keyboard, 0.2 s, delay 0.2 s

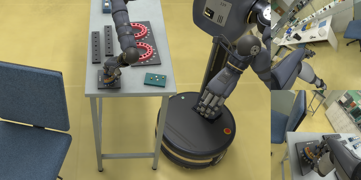R -78 1137 1084, 0 100 0, -75 0 66, 6, tips 17 32 106, 18 62 108, 6 43 74, -10 41 66, -21 39 59. L 287 844 701, 0 100 0, 73 0 69, 96, tips 15 12 123, 21 -106 124, 4 -106 125, -13 -107 122, -28 -104 102. Base. Camera 1178, 2 75 66, 100 -3 0

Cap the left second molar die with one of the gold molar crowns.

R> d7 r19 w1 q11 z2
